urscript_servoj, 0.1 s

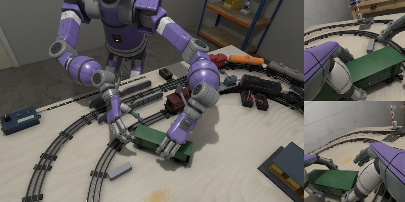R joints 96 -5 -72 66 -158 38 -76, 631 272 87, 12 82 -56, 99 -8 9, 81, tips 15 -1 124, 21 95 125, 4 95 125, -12 96 122. L joints 96 57 -56 58 102 -58 -16, 646 381 55, 1 -35 -94, -98 19 -9, 69, tips 15 -5 124, 21 -89 125, 4 -89 125, -13 -90 122. Torso joints 366. Camera 1046 377 642, -71 -10 -70, -20 98 7
servoj([1.6687, -0.0887, -1.2496, 1.1493, -2.7631, 0.6586, -1.3272]) # right
rq_move(39) # right
set_thumb([0.015, -0.001, 0.124]) # right
set_index([0.021, 0.095, 0.125]) # right
set_middle([0.004, 0.095, 0.125]) # right
set_ring([-0.012, 0.096, 0.122]) # right
servoj([1.6831, 0.9905, -0.9841, 1.0142, 1.7883, -1.0084, -0.2838]) # left
rq_move(71) # left
set_thumb([0.015, -0.005, 0.124]) # left
set_index([0.021, -0.089, 0.125]) # left
set_middle([0.004, -0.089, 0.125]) # left
set_ring([-0.013, -0.090, 0.122]) # left
set_torso([0.366])

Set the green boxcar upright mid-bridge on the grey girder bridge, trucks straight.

servoj([1.6832, -0.1186, -1.2832, 1.1041, -2.7846, 0.6422, -1.2767]) # right
rq_move(64) # right
set_thumb([0.015, 0.003, 0.124]) # right
set_index([0.021, 0.090, 0.125]) # right
set_middle([0.004, 0.091, 0.125]) # right
set_ring([-0.012, 0.091, 0.122]) # right
servoj([1.6831, 0.9916, -0.9840, 1.0145, 1.7884, -1.0088, -0.2841]) # left
set_thumb([0.016, -0.005, 0.124]) # left
set_ring([-0.013, -0.089, 0.122]) # left
